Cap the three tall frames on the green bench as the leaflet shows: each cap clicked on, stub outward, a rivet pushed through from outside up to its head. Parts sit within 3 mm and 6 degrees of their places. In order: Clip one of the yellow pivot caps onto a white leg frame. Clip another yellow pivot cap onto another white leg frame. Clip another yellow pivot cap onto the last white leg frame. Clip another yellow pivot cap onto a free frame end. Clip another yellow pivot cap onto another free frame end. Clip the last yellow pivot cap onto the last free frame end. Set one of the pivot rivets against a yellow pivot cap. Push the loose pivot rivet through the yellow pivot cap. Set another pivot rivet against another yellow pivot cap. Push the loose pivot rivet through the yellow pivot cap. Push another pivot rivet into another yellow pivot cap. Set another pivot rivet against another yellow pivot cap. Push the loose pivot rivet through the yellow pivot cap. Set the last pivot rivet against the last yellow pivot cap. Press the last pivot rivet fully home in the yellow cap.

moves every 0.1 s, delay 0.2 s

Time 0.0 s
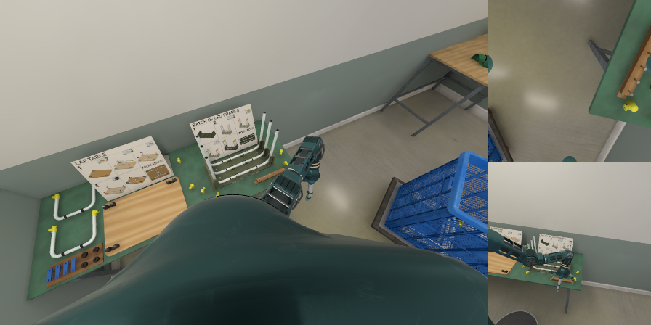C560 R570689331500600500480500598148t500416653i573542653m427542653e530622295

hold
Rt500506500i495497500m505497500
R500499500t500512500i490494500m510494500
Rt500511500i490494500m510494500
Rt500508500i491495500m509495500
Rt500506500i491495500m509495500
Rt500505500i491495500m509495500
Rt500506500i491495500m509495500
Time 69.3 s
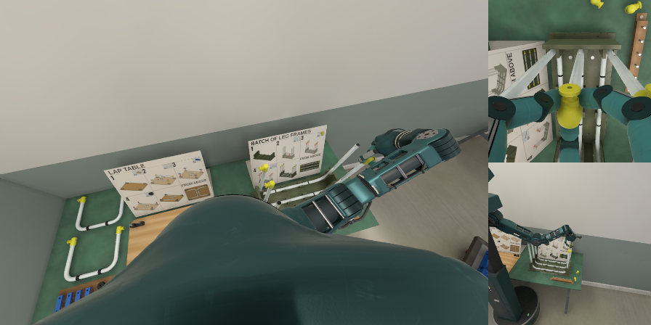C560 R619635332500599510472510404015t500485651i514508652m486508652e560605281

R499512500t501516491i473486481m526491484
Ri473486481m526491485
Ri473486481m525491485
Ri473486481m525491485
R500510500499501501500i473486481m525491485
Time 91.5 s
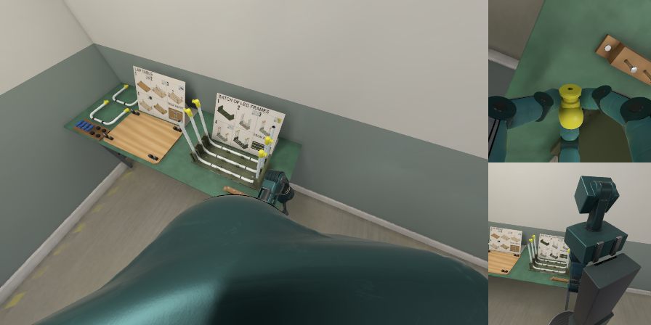C560 R539697318490597520409483538015t500485652i514508652m486508652e500644254

R512442527500489484500
R511441527501489486500
R512441526501488488500
R511440526501487490500
R508441527499486492500
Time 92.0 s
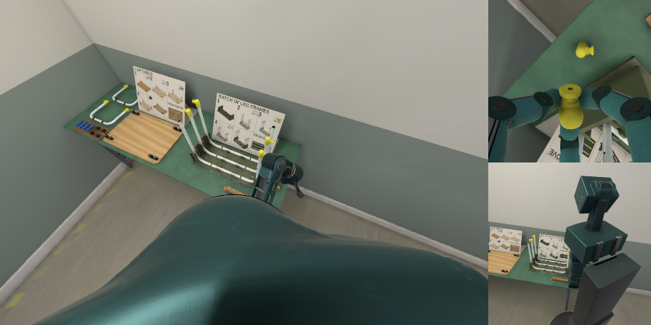C560 R548665332514595526401511513015t500485652i514508652m486508652e503642266

R503441529497485494500
R498442531495484496500
R492444532493483497500
R486448533491482499500
R479455535489481501500
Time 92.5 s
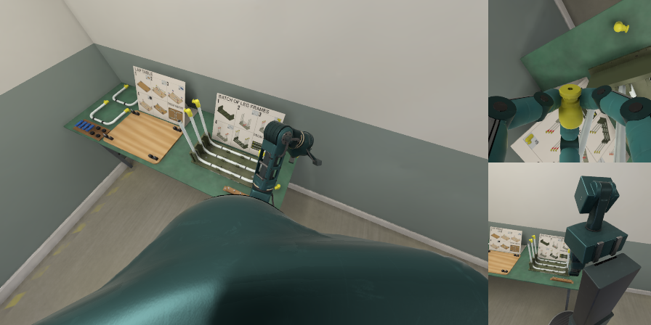C560 R550634347518595526404522486015t500485652i514508652m486508652e510631291

R472464538488480504500
R469478538487482506500
R470492535487485508500
R475502528488489509500
R481507520491492509500
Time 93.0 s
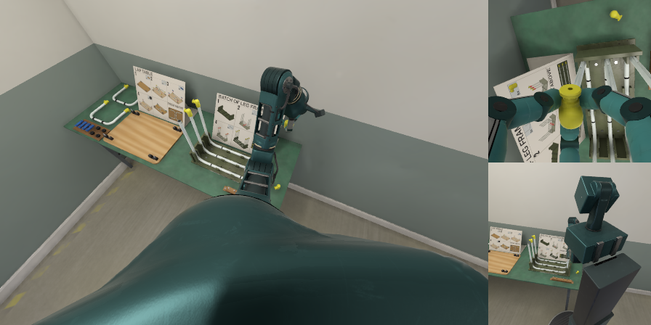C560 R537616365507599509414510451015t500485652i514508652m486508652e509611313

R488507513494495507500
R494505507497498504500
R497502502
hold
hold
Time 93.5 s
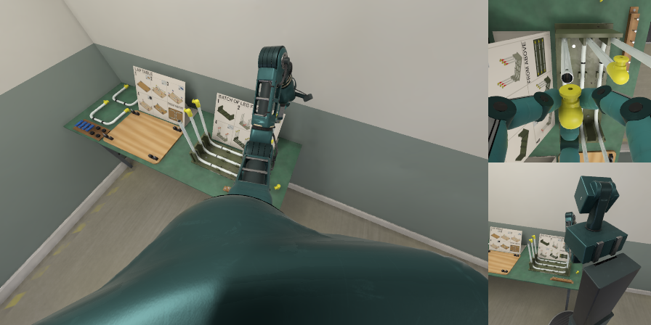C560 R529618373495600495419493442015t500485652i514508652m486508652e509605318

hold
hold
R504513499
R507524498500501500500
R506522498
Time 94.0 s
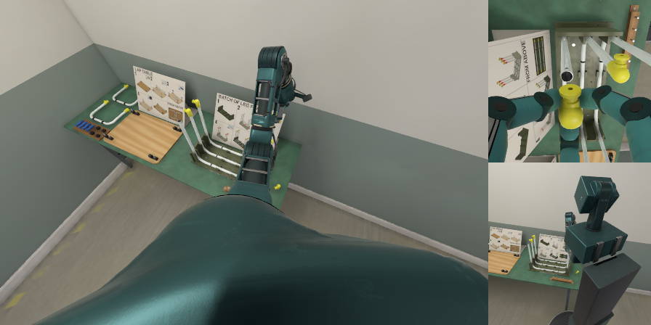C560 R529620373495600496419494442015t500485652i514508652m486508652e509606317

R502512500
R500507500
R500506500i475484483m525485483
R500507500i475484483m525485483
R500507500i475484483m525485483
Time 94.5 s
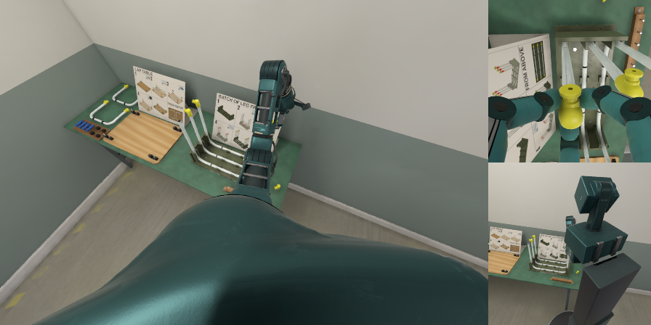C560 R531627373495600496419494442015t500485652i514508652m486508652e509610314

R500506500i475484483m524485483
R500506500i475484483m524485483
Ri475484483
Ri475484483
R499504500i476484483m524485484
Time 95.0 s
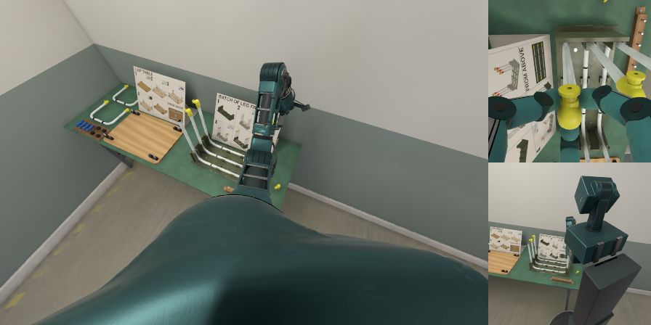C560 R531628373495600497418494442015t500485652i514508652m486508651e509611315

R499497500i476484483m524485484
R499489501i476484483m524485484
R497483503i476484483
R494481503i476484483
R495487501i476484483m524485483
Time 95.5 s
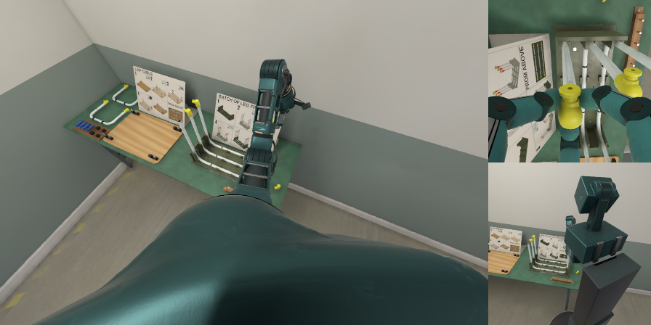C560 R530625373495600496418494442015t500485652i514508652m486508652e509609315

Ri476484483m524485483
Ri476484483m524485483
Ri476484483m524485483
Ri476484483m524485483
Ri476484483m524485483
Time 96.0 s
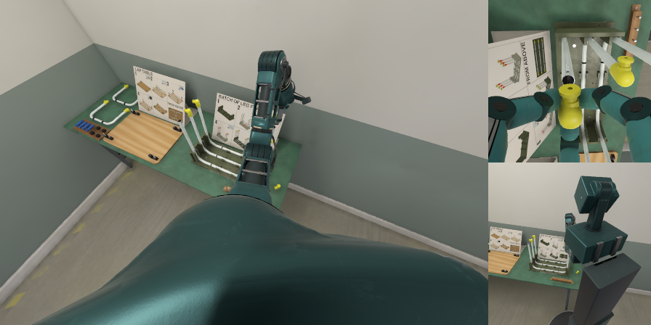C560 R529621373495600496418494442015t500485652i514508652m486508652e509606317

R500501499i476484483m524485483
R502507498501500499500i476484483m524485483
R505514497501500498500i476484483m524485483
R504514498i476484483m524485483
R502510499i476484483m524485483
R500507500i476484483m524485483
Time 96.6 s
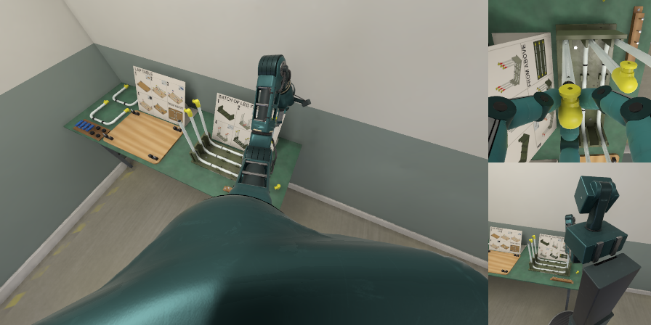C560 R530624373496600497418495442015t500485652i514508652m486508652e509609315

R499506500i476484483m524485483
R499506500i476484483m524485483
R500507500i476483483m524485483
R500505500i476483483m524485483
Ri476483483m524485483
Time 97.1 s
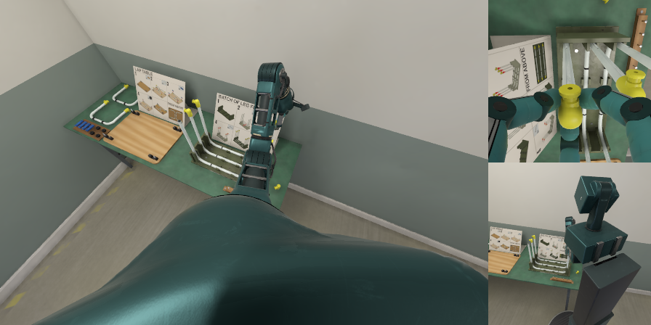C560 R530629373497600497418496442015t500485652i514508652m486508652e509612313

R500500500i476483483m524485483
Ri476483483m524485483
R500501500i476483483m524485483
R500505500i476483483m524485483
R500510500i476483483m524485483
R500513500i476483483m524485483
R500512500i476483483m524485483
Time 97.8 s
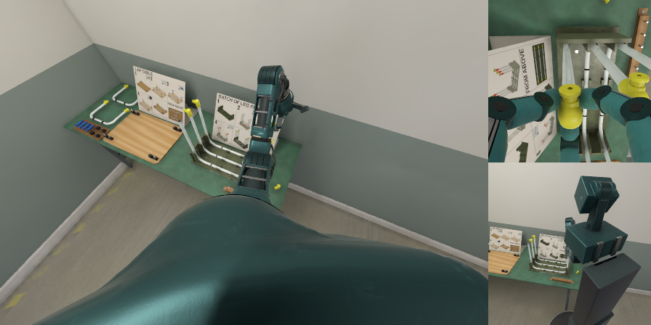C560 R530631373497600497418496442015t500485652i514508652m486508652e508613312

R500509500i476483483m524485483
R500508500i476483483m524485483
R500509500i476483483m524485483
R500511500i476483483m523485483
R500512500500500500500i476483483m523485484
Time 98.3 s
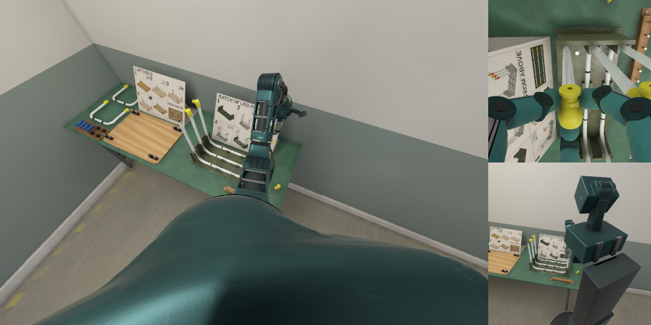C560 R530636373497600497418496442015t500485652i514508652m486508651e508615311

Ri476483483m523485484
R499510501i477483483m523485484
hold
R499509501t500516492i480488488m519489489
R499504501t500505498i493496497m507496497
R499499501t500499500i500500501m500500501
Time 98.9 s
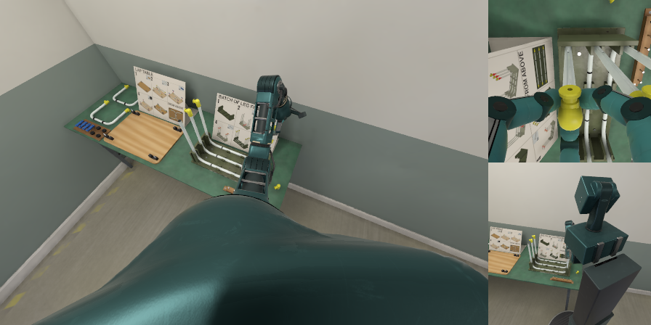C560 R531636373497600499418497442015t500485652i514508651m486508651e508616311

R499499501t500499500i501500500m499500500
Rt500499500i501500500m499501500
Rt500498499i501500499m498501499
R500498500t500494499i504503499m495503499
R500493500t500489500i510506500m490506500
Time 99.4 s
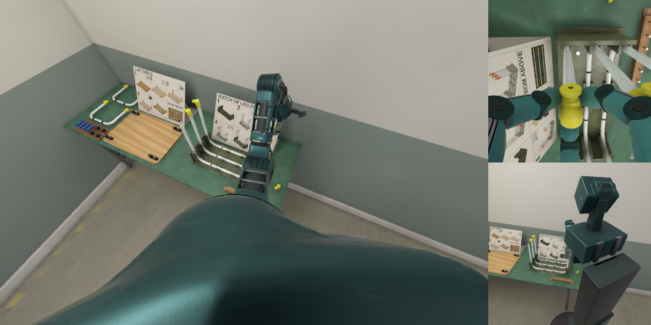C560 R530636373497600497418496442020t500482652i516509652m484509652e508615310

R500487500m492505501
R500480500i506503501
R502475500501501500500
R510475498505507502500
R518481496510515505500
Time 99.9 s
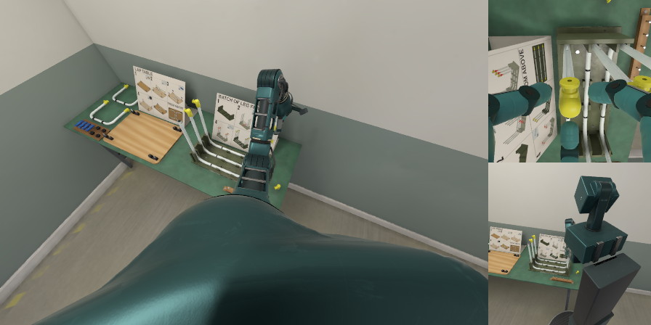C560 R530629373497600498418496442041t500471652i525515652m475514652e509611313

R526490494515522508500
R530498492518527510500
R530504491518529511500
R527508491517530512500
R522513491516530513500
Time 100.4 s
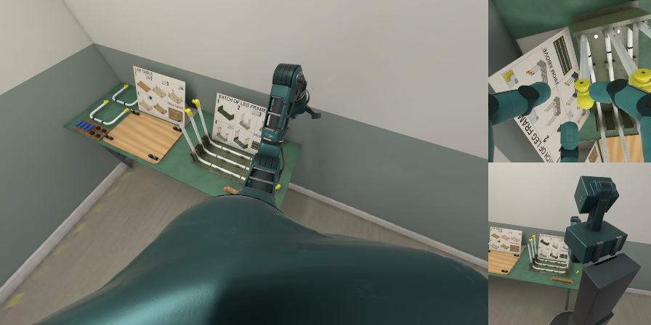C560 R541623371489596524404495473042t500471652i526515653m475515652e518615308

R518518490515530514500
R515523490513531514500
R513527490511531515500
R511530490510531516500
R509533489509531517500
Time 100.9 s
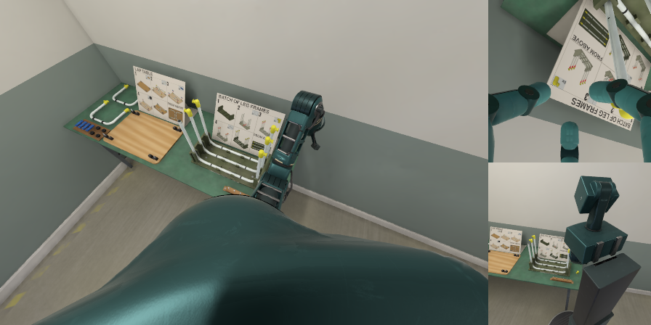C560 R551630367488584553405475518042t500471652i526515653m475515652e521623297

R508535488507531517500
R508537487506532516500
R508537486506532516500
R507537485507531517500
R507536484506531517500
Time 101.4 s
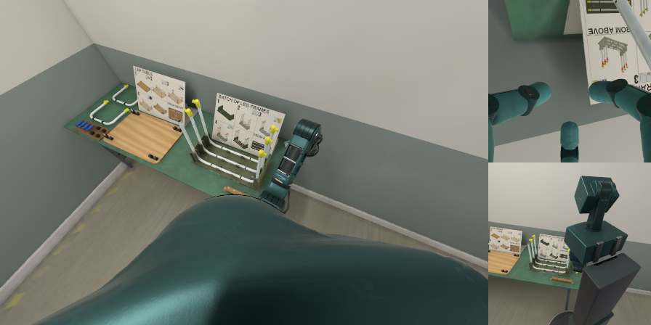C560 R557647362500573569440445558042t500471652i526515653m475515652e518632285

R506535484505531517500
R506533485504531518500
R504532485503531519500
R503529486502532519500
R502528486500531519500
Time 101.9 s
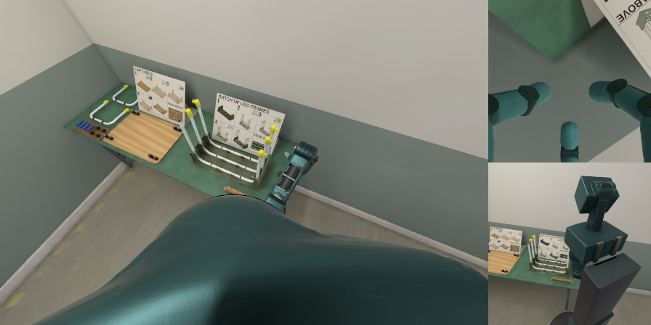C560 R561668353520569570505428569042t500471652i526515653m475515652e515638273

R501527486499531519500
R500525487498531519500
R497524488497531519500
R495523488496531519500
R493521489495531519500
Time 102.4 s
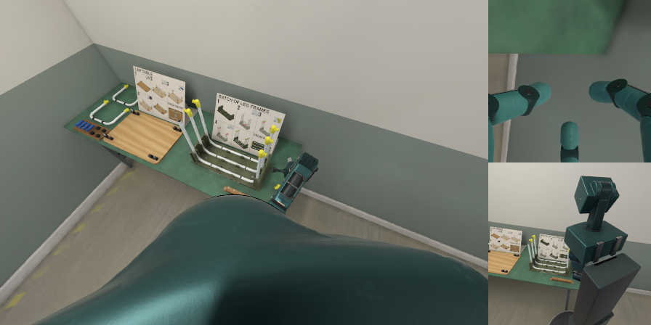C560 R562681346530577556558438553042t500471652i526515653m475515652e515639271

R491520489494531519500
R489519490493530519500
R487519490492530519500
R486517491492530518500
R485516492491530517500
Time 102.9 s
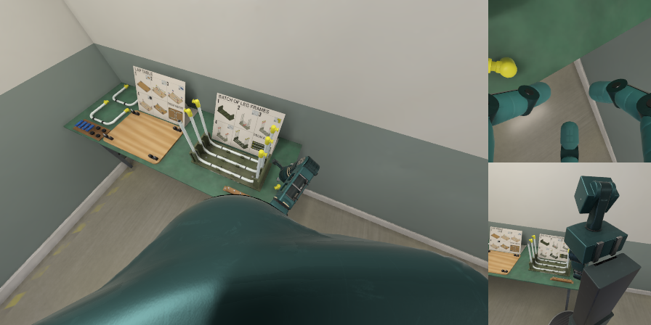C560 R557694339525593528596472508042t500471652i526515653m475515652e518637273

R485515493491528516500
R487513494492525514500
R490510496493520510500
R493507497495514507500
R495504498497508505500
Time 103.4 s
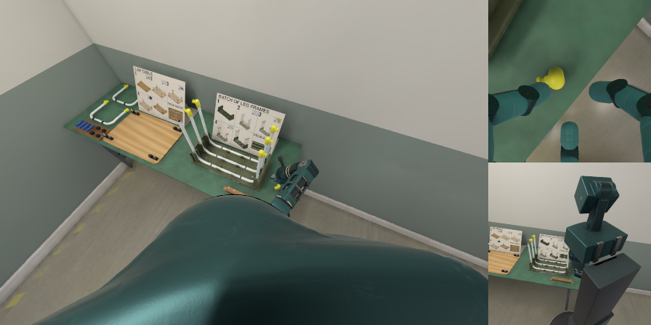C560 R549702335505600505593497462042t500471652i526515653m475515652e520636275

R498502499499504502500
hold
R500501500500500500500
hold
R500500500
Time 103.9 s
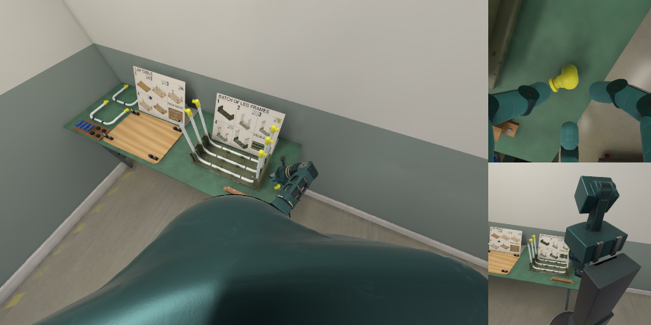C560 R547703334500600500588500452042t500471652i526515653m475515652e520636275

R500500500500501500500
R499505504500505500500
R499512507500508500500
R500518506500506500500
R500521503
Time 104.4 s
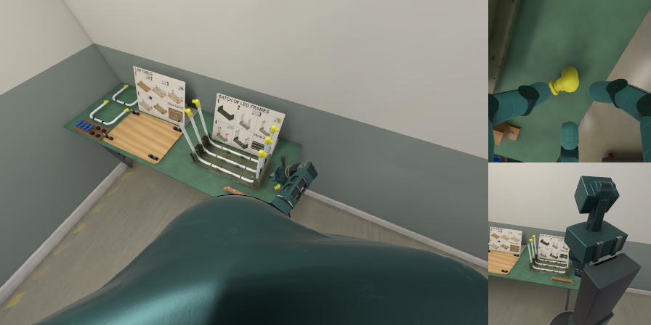C560 R547706335500600500585500447042t500471652i526515653m475515652e521635276

R500521501
R500519500
R500514500
R500509500
hold
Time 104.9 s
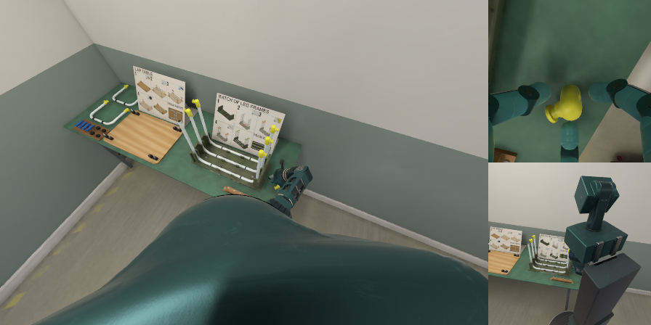C560 R547716336500600500584500445042t500471652i526515653m475515652e523633279

hold
hold
Rt500504501i495497500m503498501
hold
Rt500505500i495497500m504498500
Rt500506500i495497500m505497500
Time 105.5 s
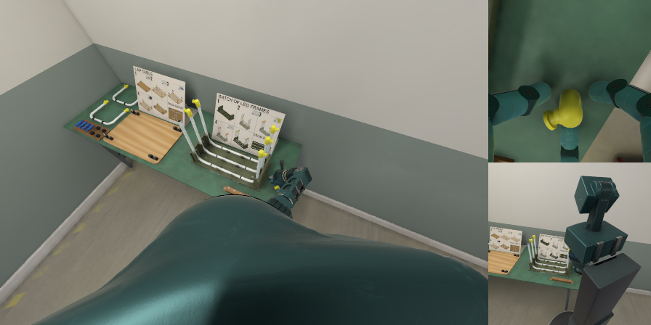C560 R547717336500600500584500445038t500473653i524514653m476514653e523633279

Rt500506500i495497500m505497500
Rt500506500i495497500m505497500
Rt500506500i495497500m505497500
Rt500506500i495497500m505497500
Rt500501500i497498500m503498500
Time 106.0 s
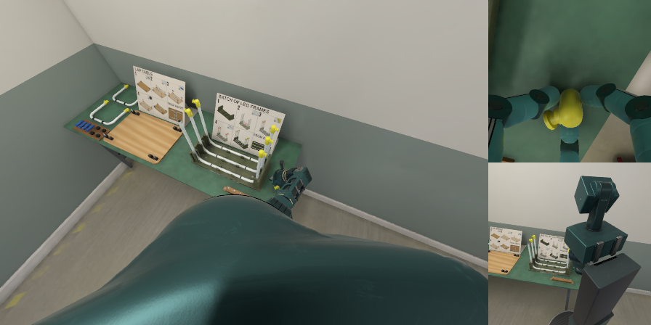C560 R547717336500600500584500445023t500481653i517510653m482510653e523633279

Rt500508496i489494494m511494494
Rt500516491i480488487m521488487
R500501500t500522487i473485480m527484481
Ri474485481
hold
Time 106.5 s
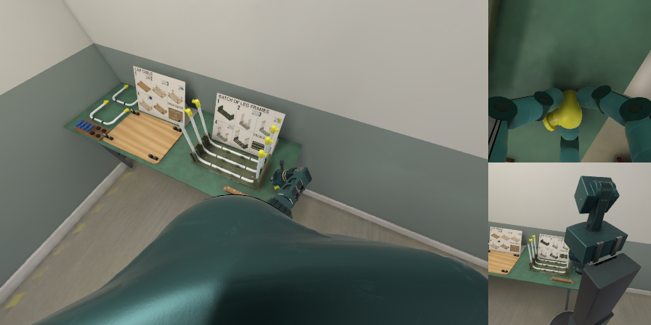C560 R547717336500600500584500445015t500485652i514508653m485509653e523633279

R500497500
R500492500
R500486500
R500481500
R505473506501497498500
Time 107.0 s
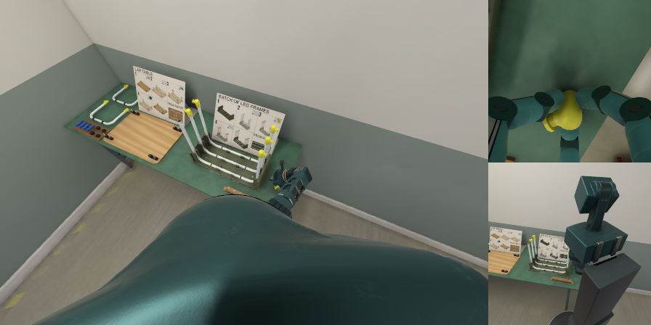C560 R547715336500600500584500445015t500485652i513508652m485509653e522634278

R515464517503492495500
R525455531506485491500
R532451541508479488500
R533448549509476486500
R530446552510476484500
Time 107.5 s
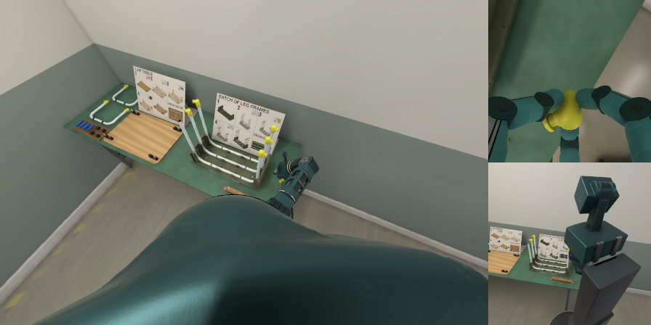C560 R555697345509599507591495459015t500485652i513508652m485509653e526630284

R524445553512476483500
R517444554513476483500
R510444554515475482500
R503445553516475481500
R496445551517474480500
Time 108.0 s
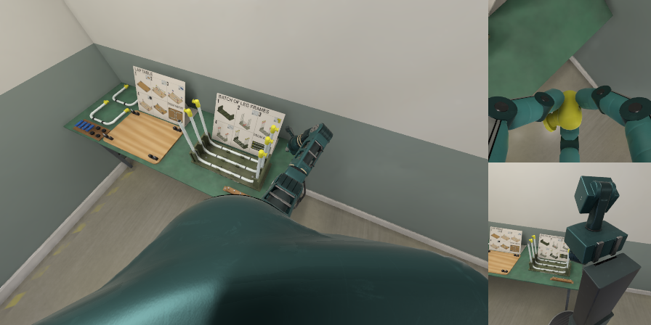C560 R568668374528589536596471497015t500485652i513508652m485509653e532617299

R487446548517472480500
R479450541517468479500
R472454533516465478500
R465459524514463477500
R460464515511461477500
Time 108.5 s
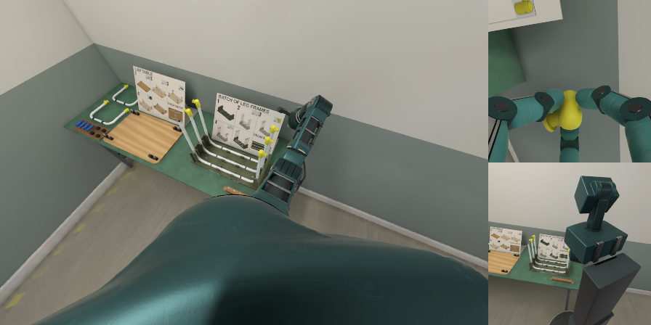C560 R562640399525561575571436528015t500485652i513508652m485509653e529612306

R455471508509460477500
R451476504508459478500
R447480500507459478500
R446482497507459478500
R443485495507459478500
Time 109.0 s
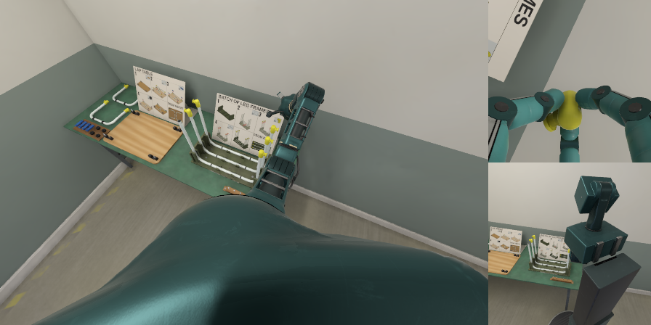C560 R538623405485543589511411544015t500485652i513508652m485509653e523612308

R442487495506459478500
R441489495506460477500
R440490494506460477500
R439492492506460478500
R439492492507460478500
